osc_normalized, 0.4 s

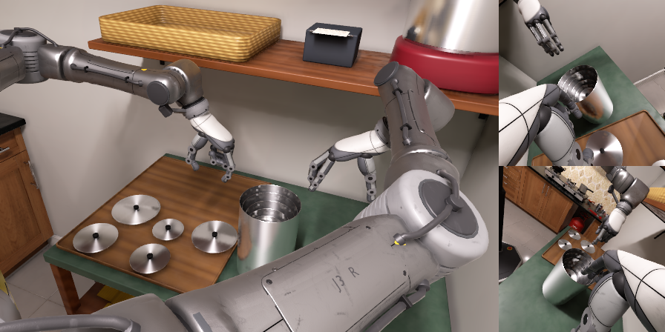R 726 -22 296, 0 -1 -100, -45 89 -1, 104, tips 9 -10 133, 25 113 135, 6 113 135, -12 113 131. L 579 257 256, -14 11 -98, -58 79 17, 38, tips 14 -15 126, 17 -91 133, 7 -47 80, -11 -43 72. Base. Camera 153 -344 733, 58 62 -52, 75 -66 5

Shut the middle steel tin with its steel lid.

[0.006, -0.013, 0.009, 0.007, 0.002, 0.001, -0.99, 0.000, 0.000, 0.000, 0.000, 0.000, 0.000, 0.000, 0.000, 0.000, 0.000, 0.000, 0.000, -0.143, 0.337, -0.076, -0.016, -0.065, 0.212, 0.62, 0.007, -0.047, -0.011, 0.007, 0.085, -0.038, 0.000, 0.000, 0.000, 0.000, 0.000, 0.000, 0.000, 0.000, 0.000]
